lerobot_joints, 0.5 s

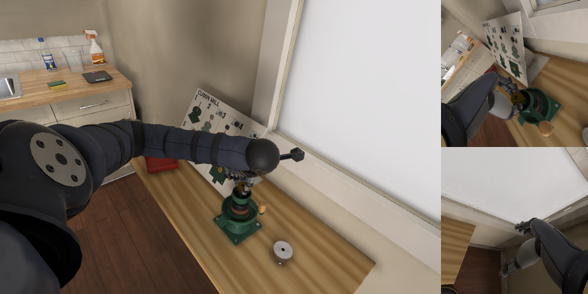R joints 112 12 -73 83 -107 102 -112, 546 18 549, 0 0 -100, 100 0 0, 96, tips 15 -12 123, 21 106 124, 4 106 125, -13 107 122, -28 104 102. L joints 28 61 -36 115 32 -115 115, 439 430 179, 0 0 -100, -8 -100 0, 22, tips 15 -28 124, 24 -66 126, 6 -64 125, -10 -43 56, -22 -42 51. Torso joints 869. Camera 195 12 661, 30 75 -59, 94 -34 5
{"right_j1.pos": 112.0, "right_j2.pos": 11.6, "right_j3.pos": -72.7, "right_j4.pos": 83.4, "right_j5.pos": -106.6, "right_j6.pos": 101.9, "right_j7.pos": -112.2, "right_grip.pos": 100, "right_thumb_x.pos": 14.9, "right_thumb_y.pos": -12.0, "right_thumb_z.pos": 123.1, "right_index_x.pos": 21.1, "right_index_y.pos": 105.6, "right_index_z.pos": 124.2, "right_middle_x.pos": 3.9, "right_middle_y.pos": 106.3, "right_middle_z.pos": 125.3, "right_ring_x.pos": -12.6, "right_ring_y.pos": 106.7, "right_ring_z.pos": 121.6, "right_little_x.pos": -28.2, "right_little_y.pos": 104.3, "right_little_z.pos": 102.2, "left_j1.pos": 28.1, "left_j2.pos": 61.1, "left_j3.pos": -36.2, "left_j4.pos": 115.0, "left_j5.pos": 31.7, "left_j6.pos": -115.2, "left_j7.pos": 115.1, "left_grip.pos": 23, "left_thumb_x.pos": 15.2, "left_thumb_y.pos": -27.8, "left_thumb_z.pos": 123.8, "left_index_x.pos": 24.1, "left_index_y.pos": -65.5, "left_index_z.pos": 125.9, "left_middle_x.pos": 5.9, "left_middle_y.pos": -64.1, "left_middle_z.pos": 125.1, "left_ring_x.pos": -9.8, "left_ring_y.pos": -43.2, "left_ring_z.pos": 55.6, "left_little_x.pos": -22.0, "left_little_y.pos": -42.2, "left_little_z.pos": 50.9, "t1.pos": 869.0}

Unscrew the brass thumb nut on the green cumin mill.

{"right_j1.pos": 112.0, "right_j2.pos": 11.6, "right_j3.pos": -72.7, "right_j4.pos": 83.4, "right_j5.pos": -106.6, "right_j6.pos": 101.9, "right_j7.pos": -112.2, "right_grip.pos": 100, "right_thumb_x.pos": 14.9, "right_thumb_y.pos": -12.0, "right_thumb_z.pos": 123.1, "right_index_x.pos": 21.1, "right_index_y.pos": 105.6, "right_index_z.pos": 124.3, "right_middle_x.pos": 3.9, "right_middle_y.pos": 106.3, "right_middle_z.pos": 125.3, "right_ring_x.pos": -12.6, "right_ring_y.pos": 106.7, "right_ring_z.pos": 121.6, "right_little_x.pos": -28.2, "right_little_y.pos": 104.3, "right_little_z.pos": 102.2, "left_j1.pos": 24.9, "left_j2.pos": 67.6, "left_j3.pos": -36.4, "left_j4.pos": 119.2, "left_j5.pos": 32.1, "left_j6.pos": -103.0, "left_j7.pos": 104.8, "left_grip.pos": 27, "left_thumb_x.pos": 15.2, "left_thumb_y.pos": -25.5, "left_thumb_z.pos": 124.1, "left_index_x.pos": 24.4, "left_index_y.pos": -68.4, "left_index_z.pos": 125.9, "left_middle_x.pos": 5.9, "left_middle_y.pos": -66.8, "left_middle_z.pos": 125.2, "left_ring_x.pos": -9.9, "left_ring_y.pos": -43.3, "left_ring_z.pos": 55.5, "left_little_x.pos": -21.7, "left_little_y.pos": -42.2, "left_little_z.pos": 51.0, "t1.pos": 869.0}
